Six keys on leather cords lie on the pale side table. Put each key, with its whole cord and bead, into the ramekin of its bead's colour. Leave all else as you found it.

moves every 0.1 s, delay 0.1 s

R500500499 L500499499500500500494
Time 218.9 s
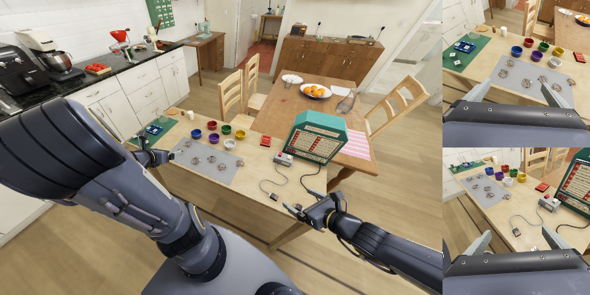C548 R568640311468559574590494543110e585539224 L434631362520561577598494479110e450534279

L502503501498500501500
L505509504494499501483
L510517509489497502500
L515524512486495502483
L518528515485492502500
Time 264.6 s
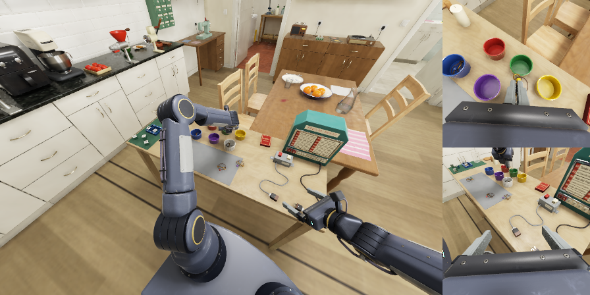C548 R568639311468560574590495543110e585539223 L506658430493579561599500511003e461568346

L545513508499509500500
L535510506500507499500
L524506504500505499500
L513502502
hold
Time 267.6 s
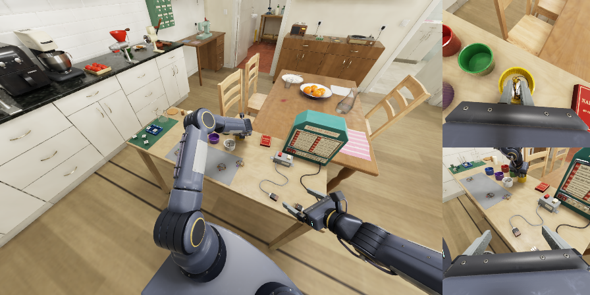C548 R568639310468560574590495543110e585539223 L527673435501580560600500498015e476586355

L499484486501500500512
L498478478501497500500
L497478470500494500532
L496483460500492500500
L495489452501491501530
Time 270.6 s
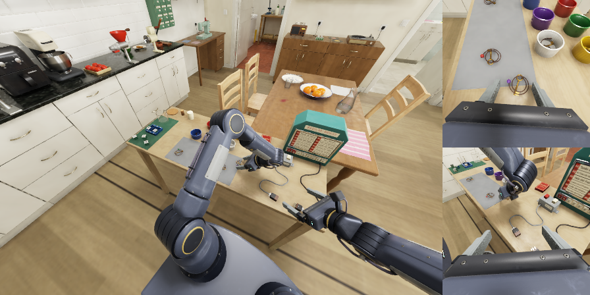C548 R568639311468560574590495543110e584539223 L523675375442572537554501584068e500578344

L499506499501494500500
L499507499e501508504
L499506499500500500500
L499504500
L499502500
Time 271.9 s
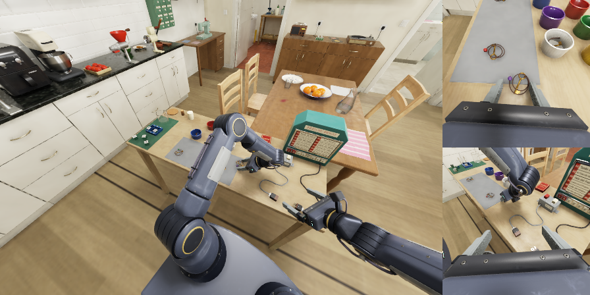C548 R568640311468559574590495543110e585539224 L523678375438571533547500588049e503583346

L499501499500500499460
L499501500500500500490
L499501502500500500493
L499501501500500500495
hold
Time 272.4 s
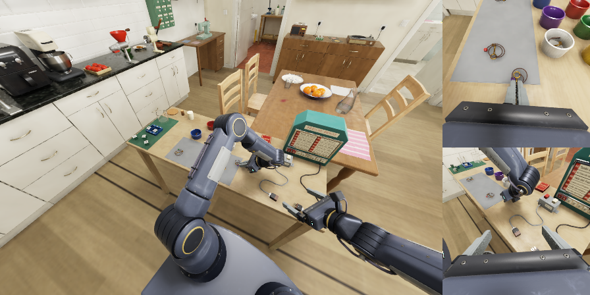C548 R568640311468559574590495543110e585539224 L523678375438572533547500588006e503583346

hold
hold
hold
hold
hold
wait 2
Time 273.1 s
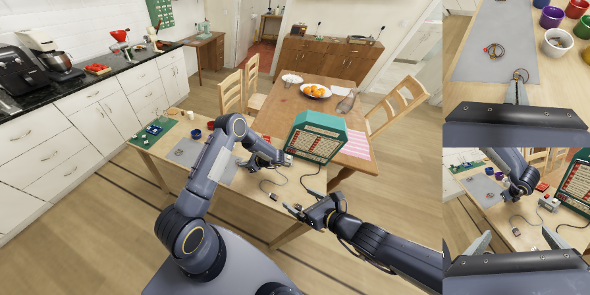C548 R568640311468559574590495543110e585539224 L523678375438571533547500588003e503583346

hold
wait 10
L496490504499504499500
L492478509498509498500
L485469518498513498500
L478467527498517498500
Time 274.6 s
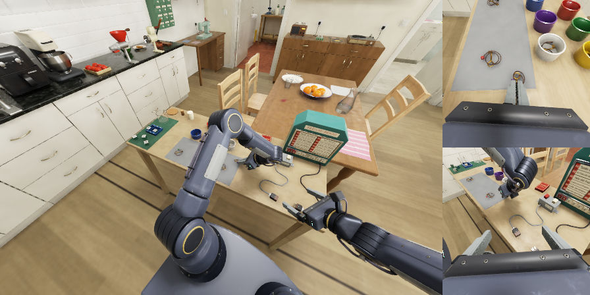C548 R568640311468559574590495543110e584539224 L521672378443573537555501583003e499578345

L472473534498518498500
L469480538498518498500
L468487540497518498500
L466492543497519498500
L465497542498519498500
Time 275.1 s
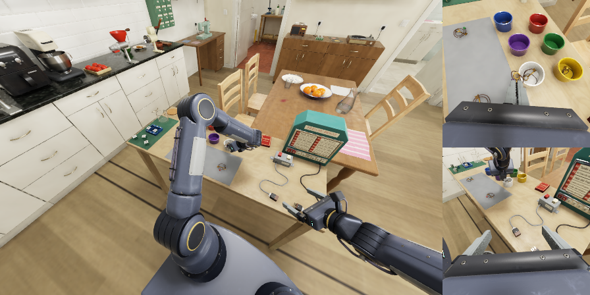C548 R568640311468559574590495543110e585539224 L505661398461577550580502560003e477565343

L466500541498519497500
L466503541498518497500
L469504538498517498500e468508503
L476504530499514499500
L483504520499510499500
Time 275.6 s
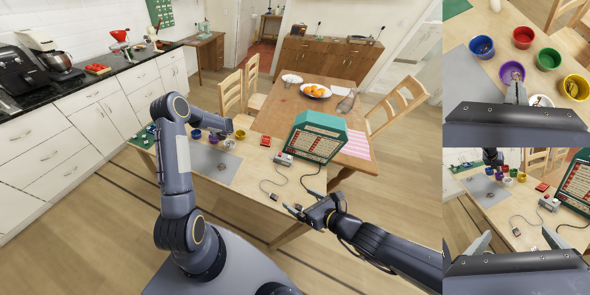C548 R568639311468560574590495543110e585539224 L487662420481581556595501531003e458565343

L492502509500505499500
hold
hold
hold
L498506502
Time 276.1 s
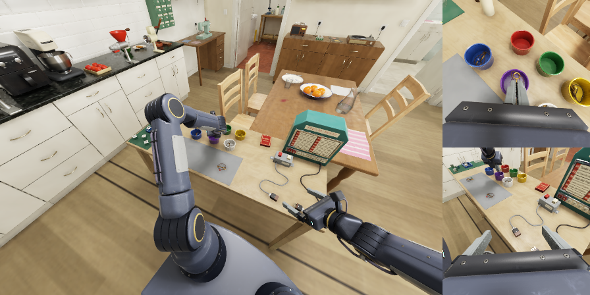C548 R568639311468560574590495543110e585539223 L484663424486581557597500524003e454566344

L496512505
L496516504
L498516501
L499514499
L499513499499500500512
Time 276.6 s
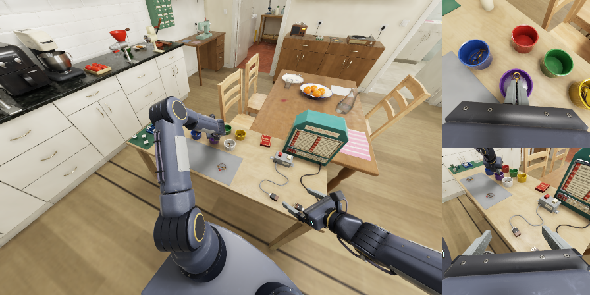C548 R568639311468560574590495543110e585539223 L483671426486581557597500524003e454570347

L500507499
L500502499
hold
hold
hold
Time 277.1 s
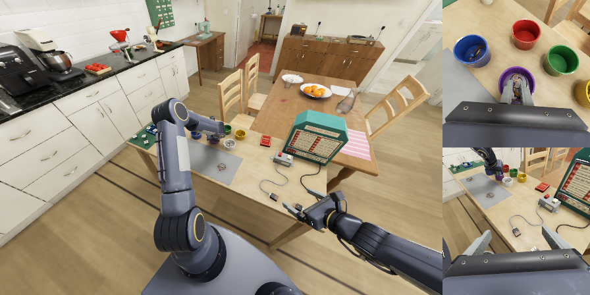C548 R568639311468560574590495543110e585539223 L483674426486582556597500524015e455573348

hold
hold
hold
hold
hold
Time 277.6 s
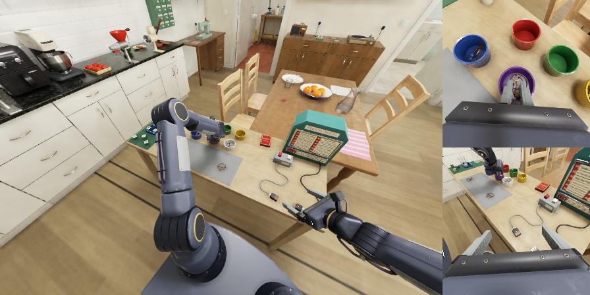C548 R568639311468560574590495543110e585539223 L483674426486582556597500524015e455573348

hold
hold
hold
hold
L501491494
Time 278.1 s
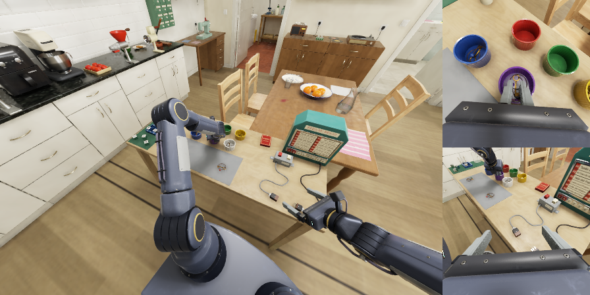C548 R568639311468560574590495543110e585539223 L483674426486582556597500524015e455573348

L503484487501500500512
L504479480501498500500
L505479473500495500533
L508485464500493500500
L509493456501491501540
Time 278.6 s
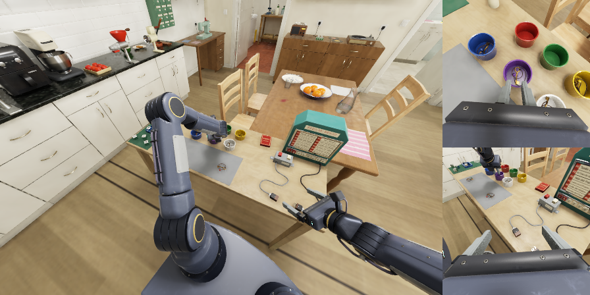C548 R568639311468560574590495543110e585539223 L485665416483581556596500529029e455565343

L509499452501489501533
L509503452501489500521
L509507452500489500500
L509509452500490501500
L509510453501490501500
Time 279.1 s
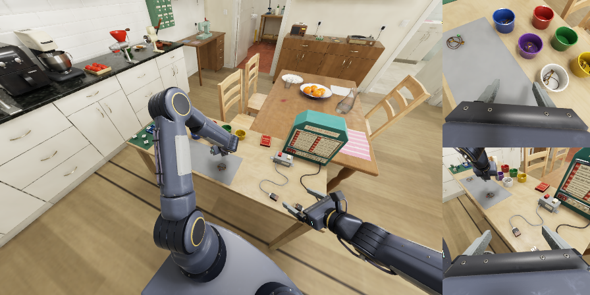C548 R568639311468560574590495543110e585539224 L490666390472580553588500547071e461559338

L508510458501491501500
L506509466500492500500
L503506478500495500500e508506505
L501503489
hold
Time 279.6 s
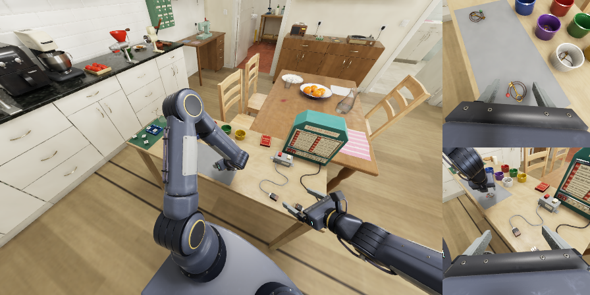C548 R568639311468560574590495543110e585539224 L494671373465579550581500558071e469560340

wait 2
L500499499
L500501499500500500497
L500508499
L499515499
L499514500
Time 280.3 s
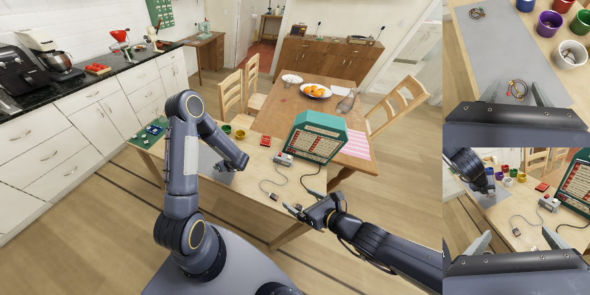C548 R568639311468560574590495543110e585539224 L494673373465579550581500558068e470562342

L500510499
L500507499
L500505499
hold
hold
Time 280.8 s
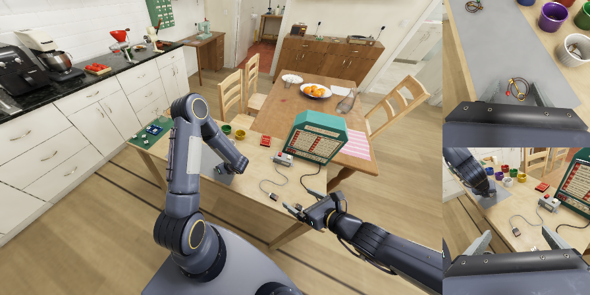C548 R568639311468559574590494543110e585539224 L494678373464579550581500558068e472566345

L499501500499500500460
L499501500499500500460
L499502500500500500460
hold
hold
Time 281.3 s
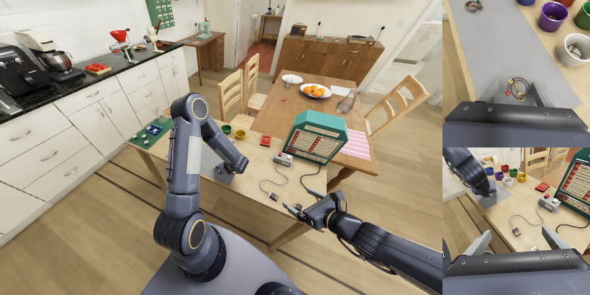C548 R568639311468559574590495543110e585539224 L494678373464579550581500558065e472566345

L498501499500500500460
L497501498499500500460
L498501499500500500490
L498501499500500500493
L500503498499500499495
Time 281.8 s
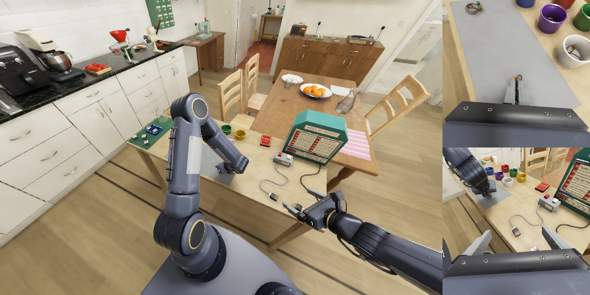C548 R568639311468559574590494543110e585539224 L494677373464579550581500558001e472566345

hold
hold
hold
hold
hold
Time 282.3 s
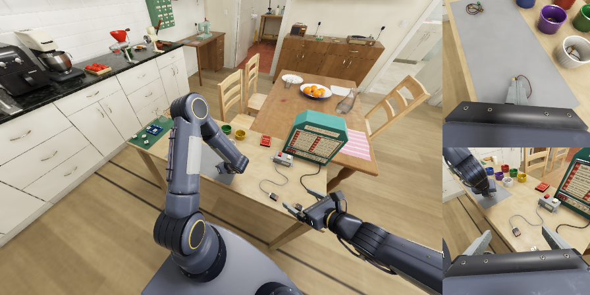C548 R568640311468559574590495543110e585539224 L494677373464579550581500558000e472565345

hold
hold
L500502498499500499520
L500498498499500499524
L500496498
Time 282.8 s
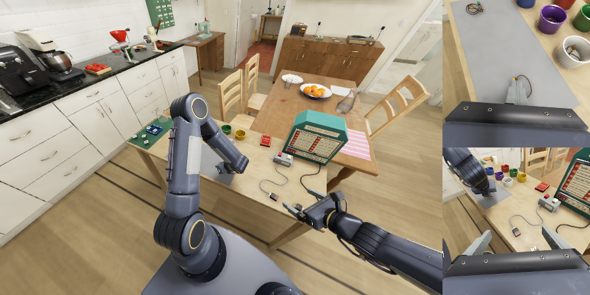C548 R568639311468560574590495543110e585539224 L494677373464579550581500558000e472565344

L500494499499500500540
L499491499
L500488499500500500540
L500488499500500500540
L500490499500500500529
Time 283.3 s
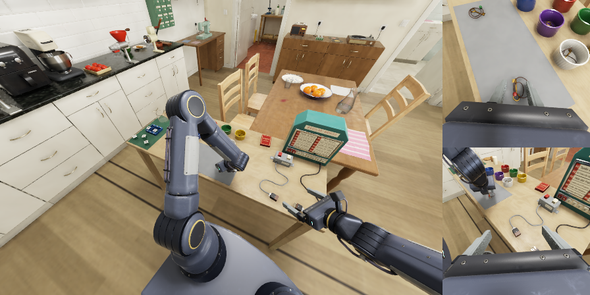C548 R568639311468559574590495543110e585539223 L494673373464579549581500558048e470562342

L500492499
hold
L500498500
hold
hold
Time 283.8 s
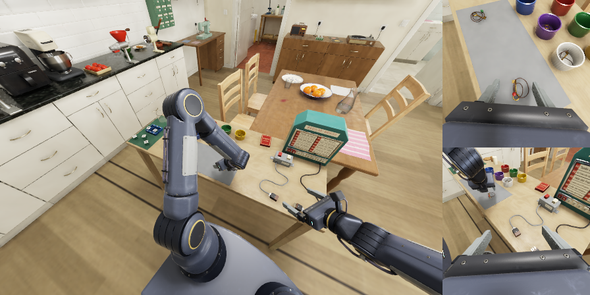C548 R568639311468560574590495543110e585539224 L494670373464579549581500558070e469560340

hold
L498505500500499499510
L497510500500498499500
L497512500500498500500
L498512500500498500500
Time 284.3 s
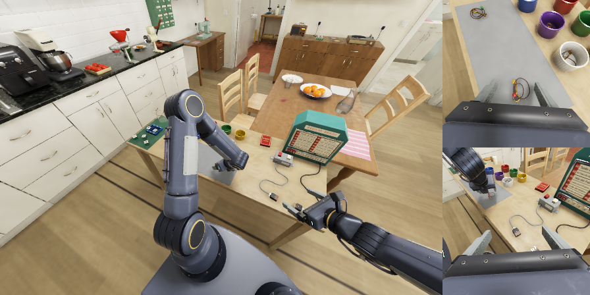C548 R568639311468560574590495543110e585539224 L493673373464580548580500560080e469561341

L499510500500498500500
L499508500
L499506499
L500504499
L500502499
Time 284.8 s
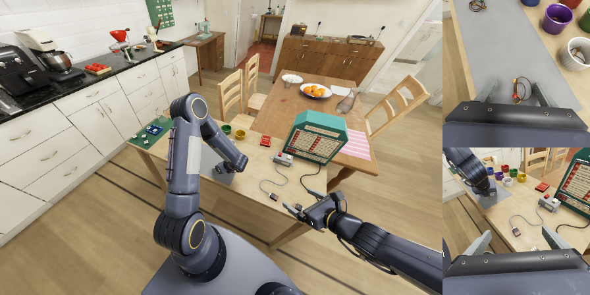C548 R568639311468560574590495543110e585539224 L493678373463580548579500561080e472566344

L500502499500500500460
L500502499499500500460
L500502499499500499460
hold
L500502500500501500460
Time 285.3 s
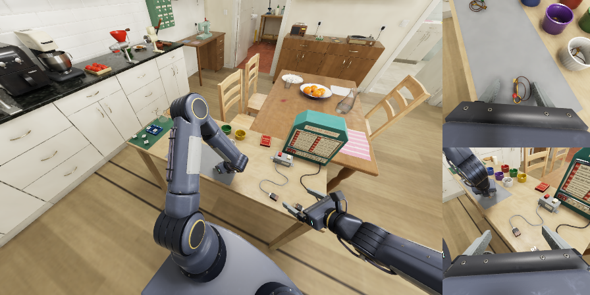C548 R568639311468559574590495543110e585539224 L493678373463580548579500561062e472566345

L499502500500500500460
L498502499500500500460
hold
L498502500
hold
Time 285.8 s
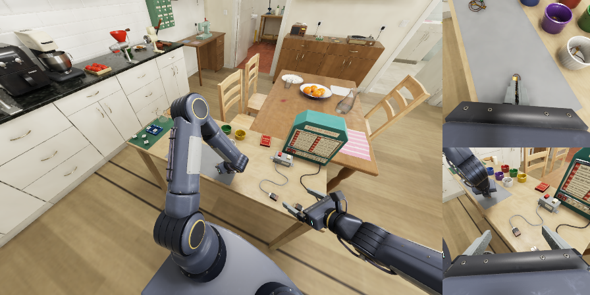C548 R568639311468559574590495543110e585539224 L493678373463580548579500561003e472566345

hold
hold
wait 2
L498492508501501500500
L496482517501503500500
L494474528501504500500
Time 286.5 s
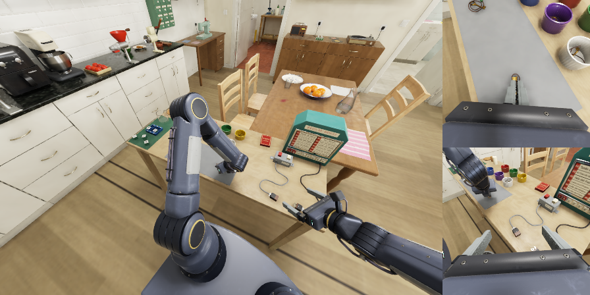C548 R568639311468560574590495543110e585539224 L493677374463580548580500561003e471565344

L494470538502505501500
L492472545503506501500
L491475550503507501500e483497497
L491478552502507501500
L491481552502506501500
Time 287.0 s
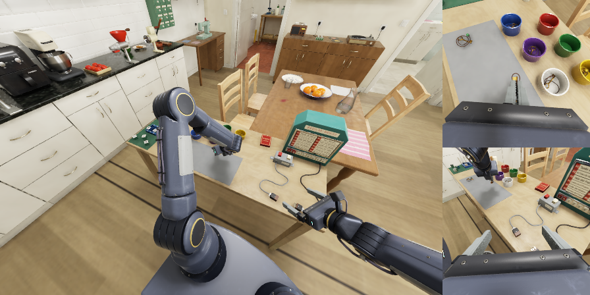C548 R568639311468559574590495543110e585539224 L489663396467578554585500552003e462559339

L491485552503506501500
L491487553503507501500
L490490552502507500500
L491493554502506500500
L491496554503506501500
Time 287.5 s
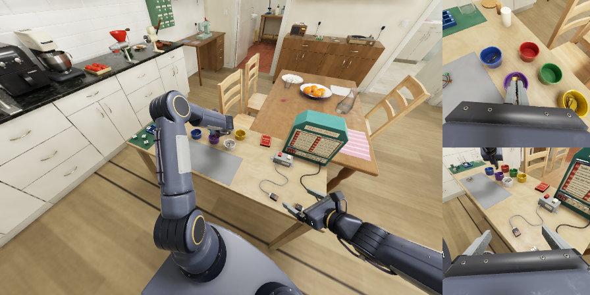C548 R568640311468560574590495543110e585539224 L484655425473575560591500542003e458564343

L491500553503507501500
L492506551503507501500
L492511547503506501500
L495514535502505500500
L497513521501503500500
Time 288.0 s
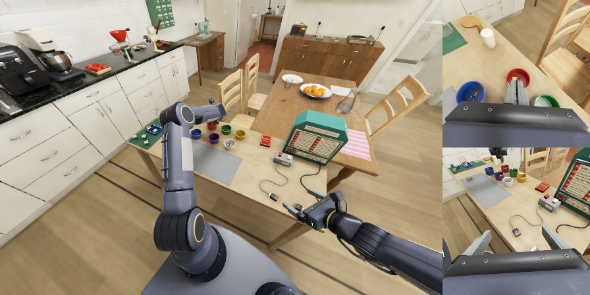C548 R568640310468560574590495543110e585539223 L479657454478572565595501531003e459580353

L500507509
L500502501
L500499499501500500500
hold
hold
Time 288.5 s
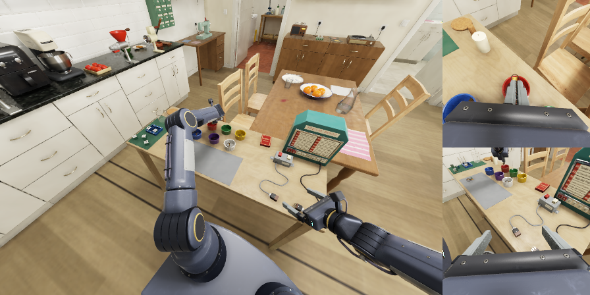C548 R568640310468560574590495543110e585539223 L478661460480572567596500529003e459587355

hold
hold
hold
L501498499
hold
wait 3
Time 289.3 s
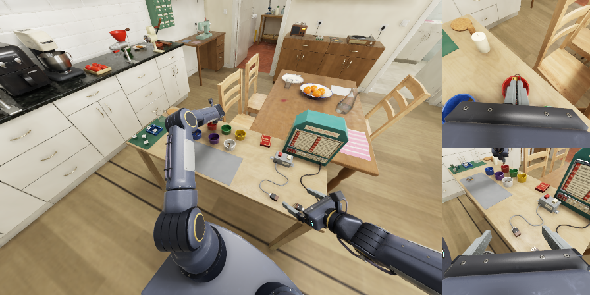C548 R568640310468560574590495543110e585539223 L478661460480572567596500529003e459587355

hold
hold
hold
hold
hold
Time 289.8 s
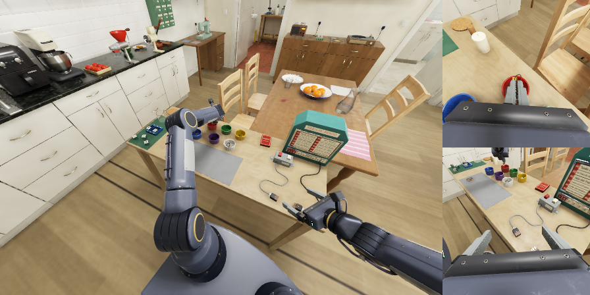C548 R568640310468560574590495543110e585539223 L478661460480572567596500529003e459587355

hold
hold
hold
hold
hold
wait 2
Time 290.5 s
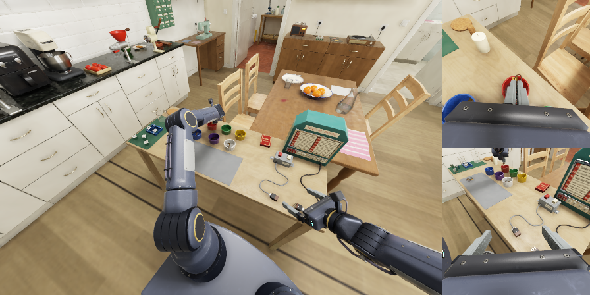C548 R568640310468560574590495543110e585539223 L478661460480572567596500529003e459587355

hold
hold
hold
hold
hold
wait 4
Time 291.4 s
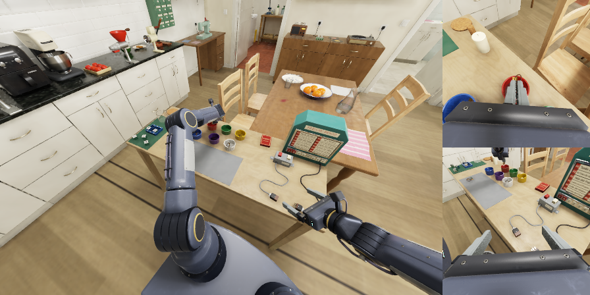C548 R568640310468560574590495543110e585539223 L478661460480572567596500529003e459587355

hold
hold
hold
hold
hold
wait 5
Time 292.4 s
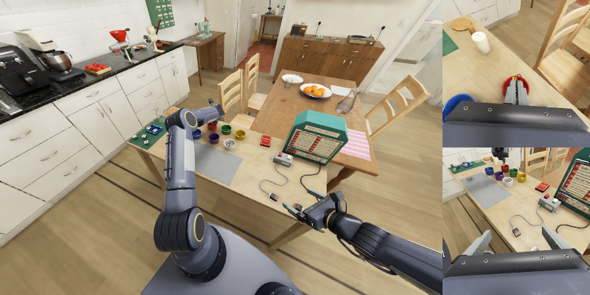C548 R568640310468560574590495543110e585539223 L478661460480572567596500529003e459587355

hold
hold
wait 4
L499508502
L498517506
L498521505
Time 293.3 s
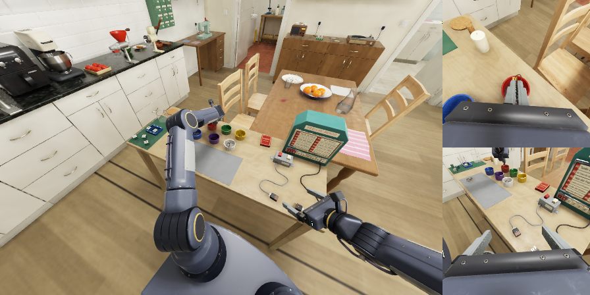C548 R568640311468560574590495543110e585539224 L478664461480572567596500529003e460588356

L499520502
L500518500
L500516499500500500512
L500508498
L500503498
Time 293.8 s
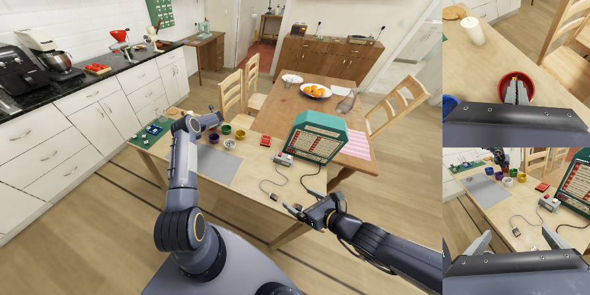C548 R568640310468560574590495543110e585539223 L477674462480572567596500529003e461596358

hold
hold
L500498499
hold
hold
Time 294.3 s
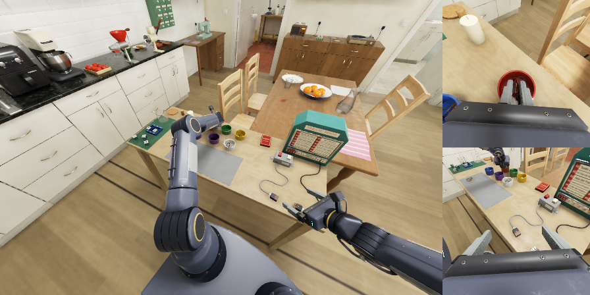C548 R568640310468560574590495543110e585539223 L478674462480572567596500529015e462596359

hold
hold
hold
L502492492
L503484485500500500503
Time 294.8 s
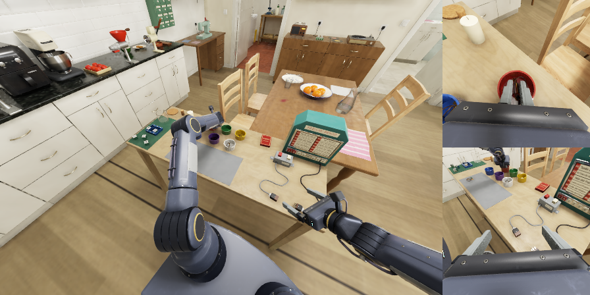C548 R568640310468560574590495543110e585539223 L478674462480572567596500529015e462596359

L502481481500499500500
L498483480500496500515
L489486477500490500500
L480489473500486500515
L475492470500484499500
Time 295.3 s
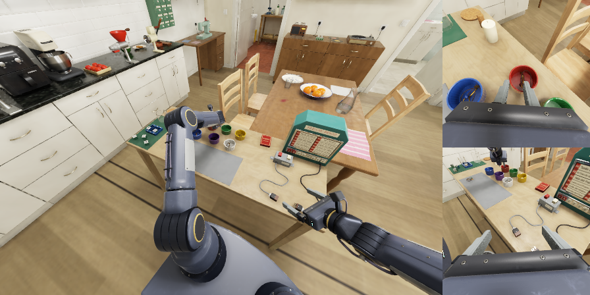C548 R568640310468560574590495543110e585539223 L475666451473572565592500538037e460583354

L472493469499482499512
L471493468499481500500
L470494468499481500513
L471496468500482500500
L471497468500482500506
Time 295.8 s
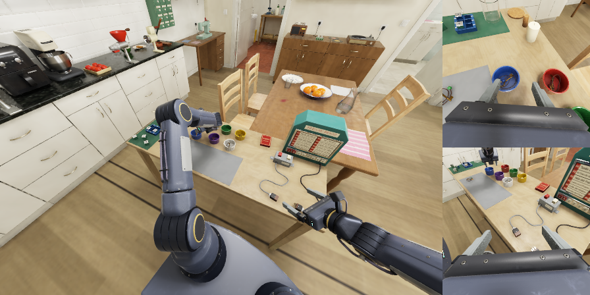C548 R568640311468560574590495543110e585539224 L460662434454572552575499566068e457573349

L471498468499482500500
L471499468499481500500
L471500468499481500500
L472501468499482500500
L472504468500482500500
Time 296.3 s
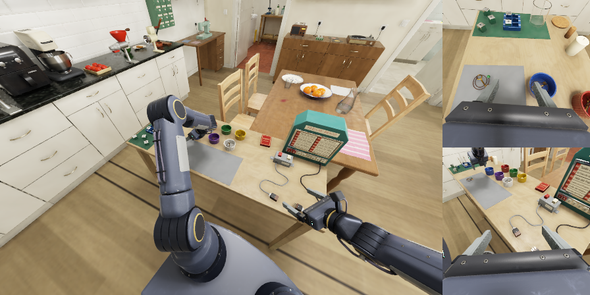C548 R568640311468560574590495543110e585539224 L444662417440573533548500588074e454568345

L473507469500482500500
L475511471499483500500
L478514474499484500500
L484514480500487500500
L490511486500491500500
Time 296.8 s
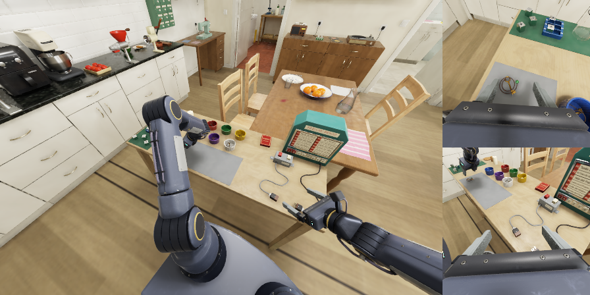C548 R568640311468560574590495543110e585539224 L431668402433573512518500598074e451568344

L496506493
hold
hold
L501507499500500500497
L501515500
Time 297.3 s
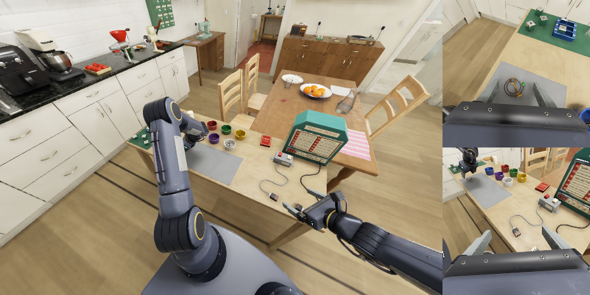C548 R568640311468560574590495543110e585539224 L429671400432573509512500599074e451570345

L501515500
L501509499
L500506499e497506503
L500505499
hold
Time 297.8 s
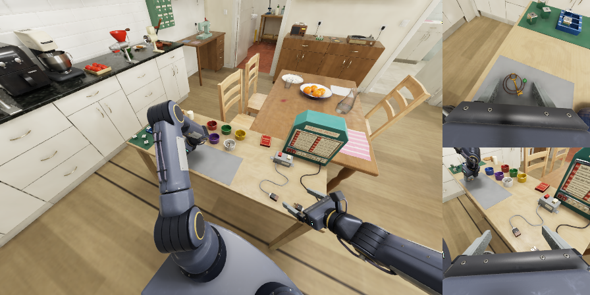C548 R568640311468560574590494543110e585539224 L430678400432573508512500599071e451574348

hold
L500501499500500499460
L500501499500500499460
L500501499500500500460
hold
L500501499500500499460
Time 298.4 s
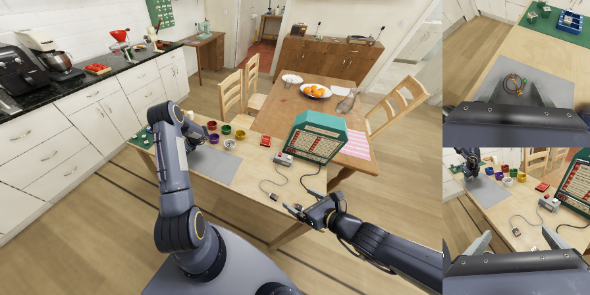C548 R568640311468560574590495543110e585539224 L430678400432573508512500599069e450575349

L500501499500500499460
L499501499500500500460
hold
hold
hold
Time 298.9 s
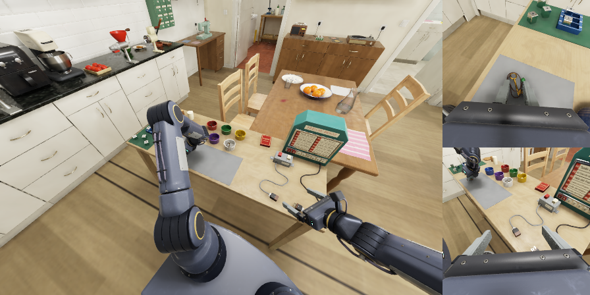C548 R568640311468560574590495543110e585539224 L430678400432573508512500599021e450575349

hold
hold
hold
hold
hold
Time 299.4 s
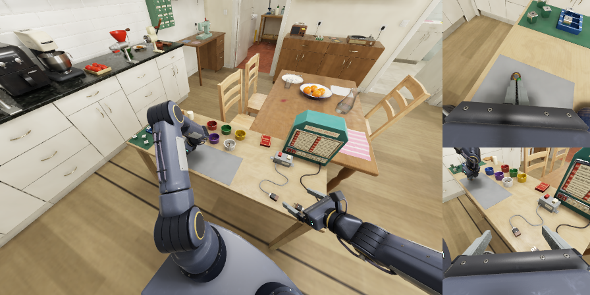C548 R568640311468560574590495543110e585539224 L430678400432573508512500599003e450575349

hold
hold
L504493503500504500500
L510484507500509500500
L519477514499514499500
L528475518499518499500
